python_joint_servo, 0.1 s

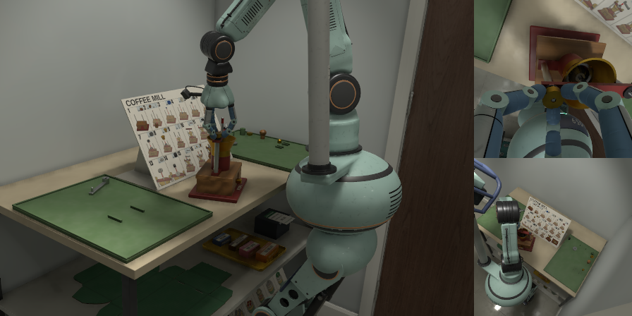R joints -49 5 131 -20 45 153, 233 213 204, 6 -16 -99, 0 -99 16, 21, tips 0 -18 146, 16 10 146, -16 10 147. Torso joints 287. Base. Camera -533 1267 563, 52 -79 -32, -82 -56 6
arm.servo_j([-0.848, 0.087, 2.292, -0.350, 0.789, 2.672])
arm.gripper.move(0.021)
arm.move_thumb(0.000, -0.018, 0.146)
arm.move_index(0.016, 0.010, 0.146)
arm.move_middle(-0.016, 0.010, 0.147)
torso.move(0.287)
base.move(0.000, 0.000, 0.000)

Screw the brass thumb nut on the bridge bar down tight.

arm.servo_j([-0.850, 0.087, 2.296, -0.357, 0.782, 2.628])
arm.gripper.move(0.006)
arm.move_thumb(0.000, -0.017, 0.145)
arm.move_index(0.014, 0.008, 0.145)
arm.move_middle(-0.013, 0.007, 0.145)
